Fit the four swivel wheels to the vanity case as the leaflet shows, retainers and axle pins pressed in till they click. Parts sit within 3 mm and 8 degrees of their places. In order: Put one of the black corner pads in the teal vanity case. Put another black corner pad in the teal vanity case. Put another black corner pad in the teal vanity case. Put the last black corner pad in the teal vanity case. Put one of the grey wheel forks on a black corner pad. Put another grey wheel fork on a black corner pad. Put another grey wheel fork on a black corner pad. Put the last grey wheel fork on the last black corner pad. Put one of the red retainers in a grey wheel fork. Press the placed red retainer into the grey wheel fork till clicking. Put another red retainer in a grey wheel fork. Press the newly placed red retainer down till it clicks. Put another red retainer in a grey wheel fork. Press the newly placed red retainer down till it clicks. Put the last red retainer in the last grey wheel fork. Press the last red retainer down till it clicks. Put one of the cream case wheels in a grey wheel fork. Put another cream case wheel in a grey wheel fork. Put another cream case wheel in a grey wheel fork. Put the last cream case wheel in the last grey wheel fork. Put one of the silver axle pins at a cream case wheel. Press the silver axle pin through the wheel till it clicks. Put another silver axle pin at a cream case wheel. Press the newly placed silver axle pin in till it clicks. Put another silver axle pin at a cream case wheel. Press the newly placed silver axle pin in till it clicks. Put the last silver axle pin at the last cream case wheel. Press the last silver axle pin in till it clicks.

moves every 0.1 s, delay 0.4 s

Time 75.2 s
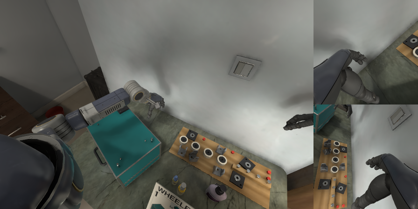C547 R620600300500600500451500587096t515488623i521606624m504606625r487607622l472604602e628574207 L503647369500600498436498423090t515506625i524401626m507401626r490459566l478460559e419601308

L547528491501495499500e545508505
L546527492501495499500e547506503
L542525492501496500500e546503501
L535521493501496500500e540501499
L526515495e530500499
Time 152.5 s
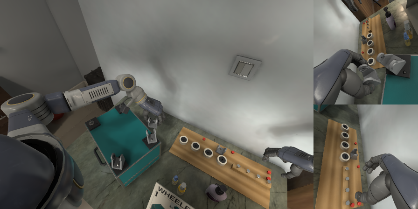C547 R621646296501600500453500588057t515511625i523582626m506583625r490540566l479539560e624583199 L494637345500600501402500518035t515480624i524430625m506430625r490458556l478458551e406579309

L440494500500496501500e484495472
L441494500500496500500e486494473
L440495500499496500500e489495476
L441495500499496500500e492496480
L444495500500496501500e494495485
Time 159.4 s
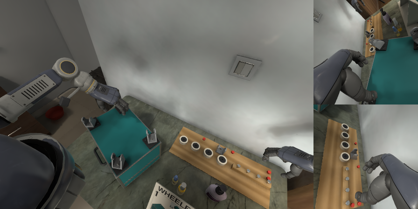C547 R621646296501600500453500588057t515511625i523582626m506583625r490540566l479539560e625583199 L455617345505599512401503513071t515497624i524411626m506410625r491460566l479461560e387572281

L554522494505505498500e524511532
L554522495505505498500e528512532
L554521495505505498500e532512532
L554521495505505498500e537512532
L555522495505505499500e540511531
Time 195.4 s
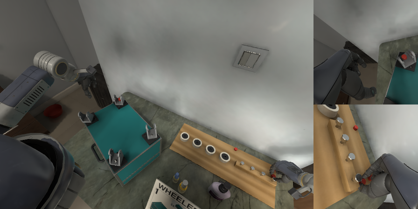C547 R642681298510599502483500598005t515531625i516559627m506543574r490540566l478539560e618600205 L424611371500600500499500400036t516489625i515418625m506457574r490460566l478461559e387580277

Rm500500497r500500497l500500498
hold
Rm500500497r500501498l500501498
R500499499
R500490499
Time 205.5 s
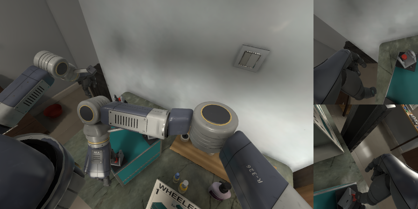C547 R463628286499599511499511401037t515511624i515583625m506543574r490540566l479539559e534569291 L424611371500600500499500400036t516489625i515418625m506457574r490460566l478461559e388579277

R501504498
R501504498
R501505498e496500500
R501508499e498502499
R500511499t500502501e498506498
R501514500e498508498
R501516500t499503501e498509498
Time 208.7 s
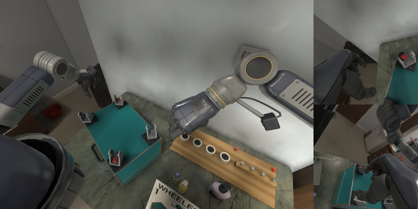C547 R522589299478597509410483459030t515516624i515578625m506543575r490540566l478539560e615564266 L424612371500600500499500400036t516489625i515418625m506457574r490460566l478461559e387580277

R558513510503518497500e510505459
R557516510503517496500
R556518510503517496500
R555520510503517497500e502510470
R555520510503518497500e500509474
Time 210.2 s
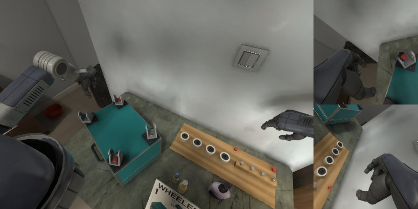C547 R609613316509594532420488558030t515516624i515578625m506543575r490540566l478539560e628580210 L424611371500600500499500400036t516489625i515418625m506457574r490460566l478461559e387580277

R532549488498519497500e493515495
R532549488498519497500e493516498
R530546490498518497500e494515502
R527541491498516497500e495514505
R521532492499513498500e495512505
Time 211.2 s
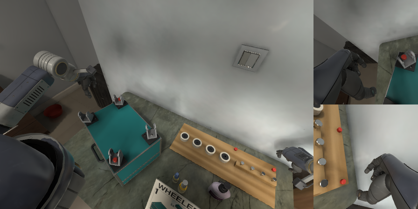C547 R649664306534594508479499598030t515516624i515578625m506543575r490540566l478539560e621595204 L424611371500600500499500400036t516489625i515418625m506457574r490460566l478461559e387580277

hold
hold
R499499500
R499499501
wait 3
R497508498t500506500i500495500
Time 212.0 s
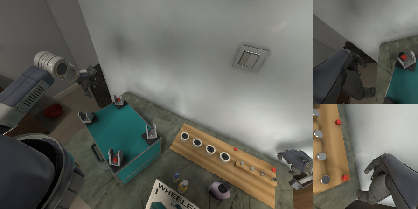C547 R651667305535594506483500599030t515516624i515578625m506543575r490540566l478539560e620597205 L424611371500600500499500400036t516489625i515418625m506457574r490460566l478461559e387580277

R493517498
R491523498500499499500
R491525498t500504500i500496500
R494524498t500504500i500496500
R498519499i500496500
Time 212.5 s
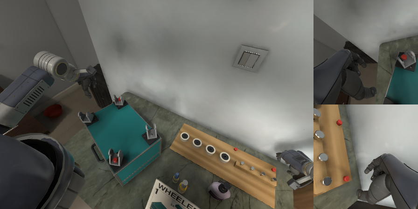C547 R650669305535594506483500598026t515518624i515575625m506543575r490540566l478539560e620597205 L424611371500600500499500400036t516489625i515418625m506457574r490460566l478461559e387580277

R499511499t500504500i500496500
Rt500504500i500496500e502499503
Rt500504500i500496500
Rt500504500i500495500
Rt500504500i500495500
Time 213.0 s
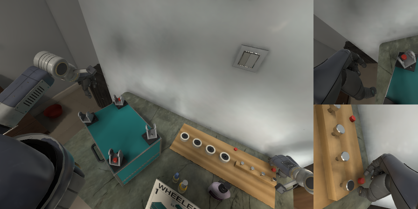C547 R647681305535593507482500598017t515525624i515569625m506543575r490540566l478539560e616604207 L424611371500600500499500400036t516489625i515418625m506457574r490460566l478461559e387580277

Rt500504500i500494500
Rt500504500i501494500
Rt500505500i501493500
Rt500504500i501493500
Rt500501500i501495499
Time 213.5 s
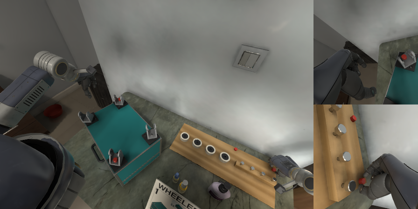C547 R647681305535593507482500598009t515530624i515565626m506543575r490540566l478539560e617603207 L424611371500600500499500400036t516489625i515418625m506457574r490460566l478461559e387580277

Rt500504498i501492497m500500499r500500499l500500499
Rt501506498i501492497m500500497r500500497l501500497
Rt501509498i501492498
Ri501493498m500500497r500500497l501500497
R500499499t501507498m500500497r500500497l500500498
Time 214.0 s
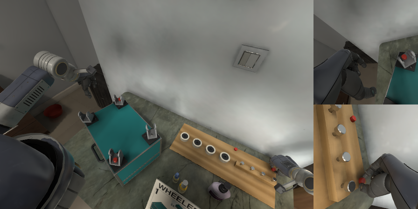C547 R647681305535593507482500598004t515533625i515560627m506543575r490540566l478539560e617603207 L424611371500600500499500400036t516489625i515418625m506457574r490460566l478461559e387580277

R500491499m500500497r500500497l500500498
R500479500
R497463500501501503500m500500497r500501498l500501498
R492452501503502506500t501506499i501495499l500501499
R489445501505502508500m500500499e507481486
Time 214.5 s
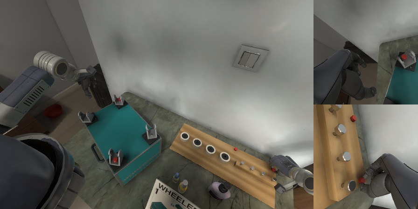C547 R647681305535593507482500598003t515533625i516559626m507544570r490540562l479539556e617603207 L424611371500600500499500400036t516489625i515418625m506457574r490460566l478461559e387580277

R486443502505502509500r499501500e507479487
R485442502506503510500e506481489
R483443503506503511500e504485490
R478445505506502512500t501507498i501493498e504487494
R472449508506502511500e504488497
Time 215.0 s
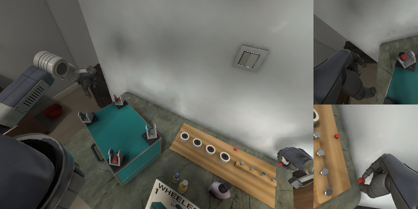C547 R643657306527596511485493599003t515533625i516560626m507544567r490541560l479540554e620596201 L424611371500600500499500400036t516489625i515418625m506457574r490460566l478461559e387580277

R465454510504503508500i501492498e507484503
R459459513501503504500t501506498i501493498e510482510
R454465515500502502500t501505498i500494498e511483519
R451470516500502501500t501505499e511484526
R448474517500503500500e511485534
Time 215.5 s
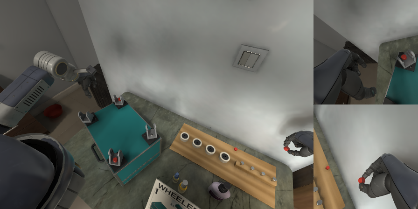C547 R630628309509598520492481598003t515534625i516560626m507544567r490541560l478540554e622588197 L424611371500600500499500400036t516489625i515418625m506457574r490460566l478461559e387580277

R447478518499503501500t501507498e510487542
R446479518499503501500t501508498i501494498e508488548
R446480518t501507498e504487553
R445482516500502501500t501505499i501494499e499486556
R444484515499503501500e494487560
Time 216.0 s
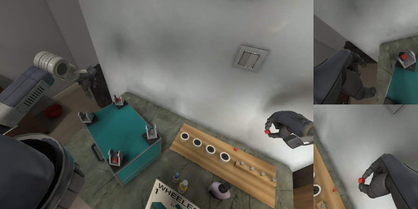C547 R607612317508598520497481598004t515533625i516559626m507544567r490541560l478540554e628579207 L424612371500600500499500400036t516489625i515418625m506457574r490460566l478461559e387580277

R443488513499503501500t501506499e487488562
R442493511499503501500r500500501e479487563
R441498507498503498500e473485564
R440502505497502495500e462484566
R439506502496501493500e452485564
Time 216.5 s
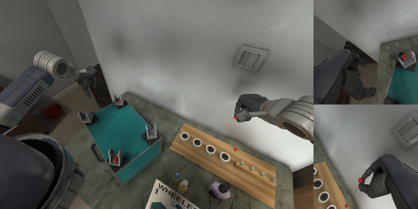C547 R574602327507598517502483598003t515533625i516560626m507544567r490541560l478540554e628571237 L424611371500600500499500400036t516489625i515418625m506457574r490460566l478461559e387580277

R439510499495502493500e445491558
R440514496495502493500e441496550
R442518495495501493500e438499541
R443520493495501493500e433501534
R443520492495501493500
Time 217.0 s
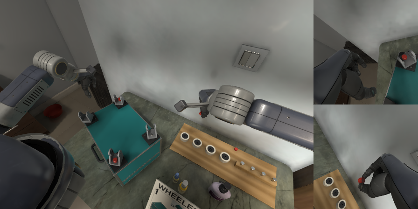C547 R542602330516598511505488599003t515533625i516560627m507544567r490541560l478540554e611563271 L424611371500600500499500400036t516489625i515418625m506457574r490460566l478461559e387579277

R445518493495501493500
R450517494496501494500
R462513494497501495500
R475509495498501497500e469502501
R488504497e484499500
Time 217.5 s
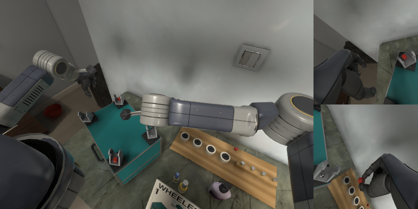C547 R511612327529596501508497600003t515533625i516560627m507544567r490541561l478540554e576562292 L424611371500600500499500400036t516489625i515418625m506457574r490460566l478461559e388579277

hold
R501500499
hold
R501501499
R501508499
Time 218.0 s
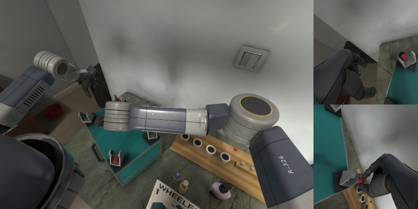C547 R496618325536593496509501600003t515533625i516560627m507544567r490541561l478540554e554566295 L424612371500600500499500400036t516489625i515418625m506457574r490460566l478461559e388579277

R501517499
R501522498
R500522498
R500518499
R500513499
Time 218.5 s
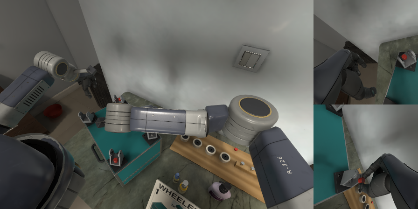C547 R496620326535593496509501600003t515533625i516560627m507544567r490541561l478540554e554566295 L424612371500600500499500400036t516489625i515418625m506457574r490460566l478461559e388580277

Re498500500
R501502498
hold
hold
Rt500504499i500496499
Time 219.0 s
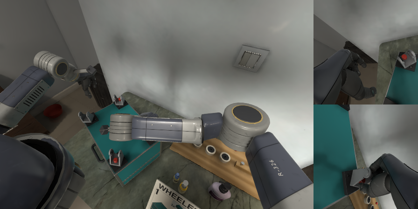C547 R496630326535593496509501600003t515534625i516560626m507544567r490541561l478540554e554572294 L424612371500600500499500400036t516489625i515418625m506457574r490460566l478461559e388580277

Rt500501500i500499500
Rt500499500i500501500
Rt500498500i500502500
Rt500497500i500503500
Rt500496500i499504500
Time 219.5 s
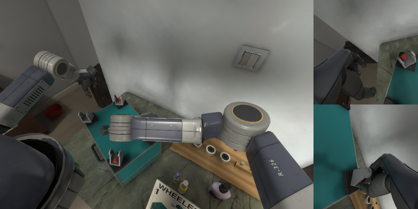C547 R496631326535593496509500600002t515534625i515559626m507544567r490541561l478540554e554572294 L424611371500600500499500400036t516489625i515418625m506457574r490460566l478461559e388580277

Rt500489500i499511499m500500502r500500502l500500502
Rt500482500i500518499m500501503l500499504
Rt500483499i500518499m500501504r500500503
Rm500500502l501499503
Ri500504500m500499504r500500502
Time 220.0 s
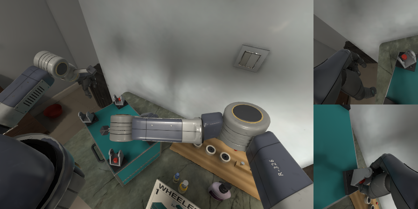C547 R496631326535593496509501600007t515531625i515562627m507544567r490541561l478540554e554572294 L424611371500600500499500400036t516489625i515418625m506457574r490460566l478461559e388579277

Rr500500502
Rl500500501
Rr500499501
hold
hold
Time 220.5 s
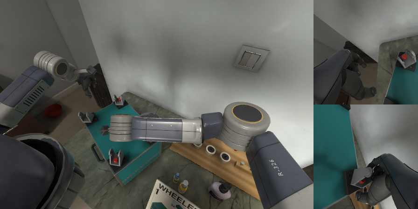C547 R496631326535593496509501600036t515511624i515582626m507543573r490541564l479539559e554572294 L424611371500600500499500400036t516489625i515418625m506457574r490460566l478461559e388580277

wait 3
R501497498
R500495496
R500493495
R500493495501500500500
R501493494502499501500
R501494493503499504500
R502497491505499507500
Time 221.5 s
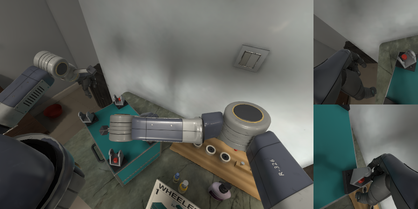C547 R496629325535593496509501600037t515511624i515582626m507543574r490540566l478539560e554572294 L424611371500600500499500400036t516489625i515418625m506457574r490460566l478461559e388580277

R503500489508499510500
R503502487510498512500
R503502486510498514500e522507497
R503503486510498514500e520507496
R502503487510498513500e519508496
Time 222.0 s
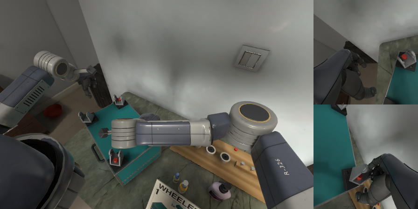C547 R496627322528596503508495600037t515511624i515582626m507543574r490540566l478539560e557571294 L424612371500600500499500400036t516489625i515418625m506457574r490460566l478461559e388580277

R501503489508498511500
R502503491507499509500
R501501495
hold
R500499499500500500500
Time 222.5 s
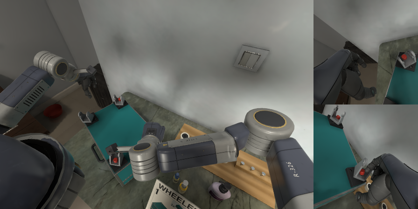C547 R496628317505598520507479598037t515511624i515582626m507543574r490540566l478539560e568576293 L424611371500600500499500400036t516489625i515418625m506457574r490460566l478461559e388580277

hold
hold
hold
R502500498
hold
hold
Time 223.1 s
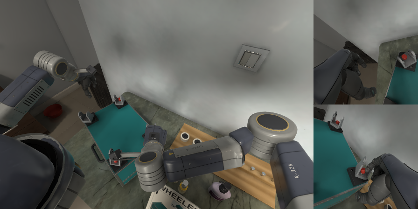C547 R496629315497596526508474596037t515511624i515582626m507543574r490540566l478539560e571578291 L424611371500600500499500400036t516489625i515418625m506457574r490460566l478461559e388579277

hold
R500502499
R500504499500500501500
R500505498
R501507498
R501510498
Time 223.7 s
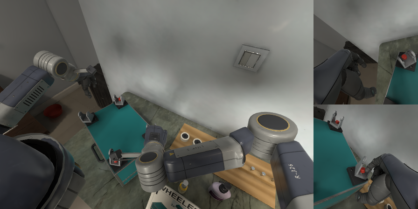C547 R496629315497596526508474596037t515511624i515582626m507543574r490540566l478539560e572578291 L424611371500600500499500400036t516489625i515418625m506457574r490460566l478461559e388579277

R501514498
R501517498i501497500
R501520499i501495500
R502523500i502492501e499507498
R502526500i502490501e500506498
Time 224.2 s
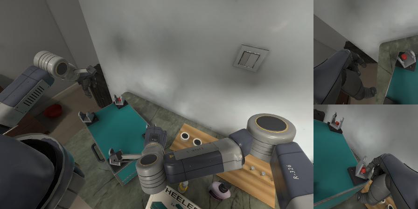C547 R496630315496596528509472596038t515511624i514585625m507543574r490540566l478539560e572579292 L424611371500600500499500400036t516489625i515418625m506457574r490460566l478461559e388580278

Ri503487502
Ri503484502
R502509501i502494501
hold
R502509499i501496500
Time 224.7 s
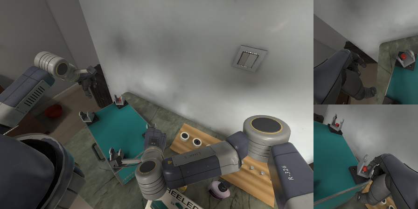C547 R496635315496595531509470595038t515511624i515585625m507543574r490540566l478539560e570581293 L424611372500600500499500400036t516489625i515418625m506457574r490460566l478461559e388580279

R502500500497500500500i501496500
R501490501498500500500
R501484501498500500500
R502484499497500500500i499502500
R501490498i499504500e501492502
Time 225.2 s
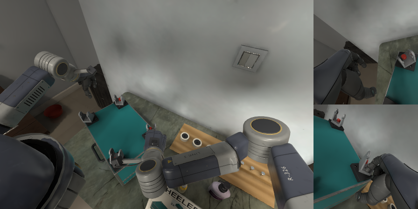C547 R496635315496595530509471595036t515511624i515582625m507543574r490540566l478539560e570582292 L424612371500600500499500400036t516489625i515418625m506457574r490460566l478461559e388580278

hold
hold
hold
hold
hold
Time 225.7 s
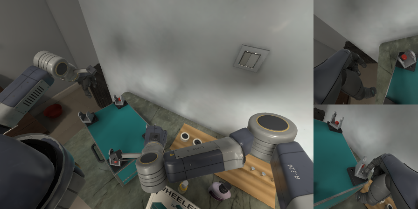C547 R496629315496596527509474596036t515511624i515581625m507543574r490540566l478539560e572578291 L424611371500600500499500400036t516489625i515418625m506457574r490460566l478461559e388579277

R501491498t500509500i500492500
R501482499t500513500i500488500
R502476500t500508500i500492500
R503474502498499500500t501513498i501488498m500500499r500500499l500500499e505486501
R506476509490496500500t500500501i500497500m499500500r500500501l501500500e515485498
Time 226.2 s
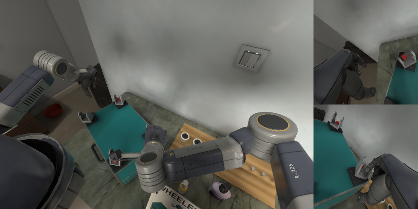C547 R496629315496596526509474596036t515511624i515582625m507543574r490540566l478539560e572578291 L424611371500600500499500400036t516489625i515418625m506457574r490460566l478461559e388579277

R509480516483494500500t500501500r500500501e524488495
R511485521479492501500t501512497i502486496m500500499r500500499l500500499e524491494
R513490524477491502500t500501500i500499500m500500501r500501500l500501500e519494494
R513496525477491503500t499498501i499504501m500500501r500501500l500500501e513500495
R512502524479492502500r500500501l500500501e504503498
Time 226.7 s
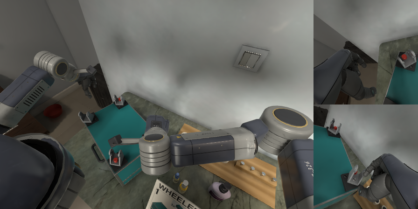C547 R498617318496599517505484599016t516525624i516568625m506543574r490540566l479539559e575572292 L424612371500600500499500400036t516489625i515418625m506457574r490460566l478461559e388580277

R510506518484493502500e498506500
R507506512489495501500e496504501
R505504505e497501501
R502501500499499500500
hold
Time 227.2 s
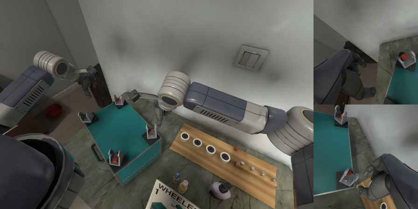C547 R504614329493597475490524597016t515525624i515569626m506543575r490540566l478539560e583570289 L424611371500600500499500400036t516489625i515418625m506457574r490460566l478461559e388579277

hold
R510498495501500500500 L509496494499500500500t499496500i500504500
R522497491502499500500 L519492488498500499500t499488500i500512500
R536495486503498500500 L532487481498501498500t500488500i500512500e500492506
R546494481504497500500e542502475 L542484475497501497500t500489499i500512500e500490509
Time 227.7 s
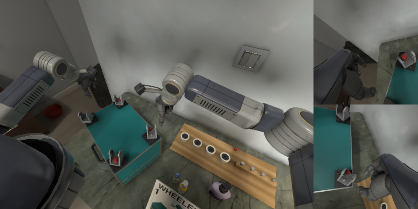C547 R505616332494595468486531594016t515525625i515569626m506543575r490540566l478539560e583571289 L424611370500600500499500400036t516489625i515418625m506457574r490460566l478461559e388580277

R553493478504496500500e547502467 L548482471497501497500t500499499i500502500e503489515
R556493476504495499500e547504461 L551481471496501497500t501487497i502513497m500500499r500500499l501500499e505488521
R557493477504496499500e544506455 L551481471496501496500t500499500i500503500m500500501r500500501l501500500e508486526
R557493477504496500500e540507450 L551482471496501497500t500499501i500502501m500500501e512484530
R557493477504496500500e536507445 L553483471497502501500t500501501i499498501r500500501l500500501e517477538
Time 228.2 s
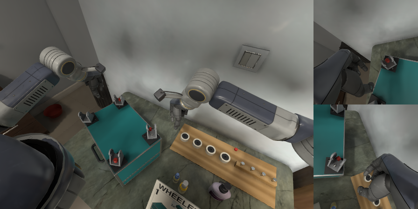C547 R522614326495596473483526595016t515525625i515569626m506543575r490540566l478539560e597572282 L439606362504600496498496400017t515476624i515432625m506457574r490460566l478461559e388577279

R557493477504496499500e530508442 L554484470498503505500t501490498i501510497m500500499r500500499e524470547
R558493477504496499500e523508441 L555487471499503507500t503470489i505529488m500500497r500500497l500500498e535468550
R558493477504496500500e517510439 L556493472499503508500t500496499i500503499m499500500r500500499l501500500e545469553
R557493477504496500500e510512440 L553510474501504511500t499509503i498489504m500500501r500500501l500500501e557473550
R557493477504495499500e504511443 L548527478503504514500e565468543
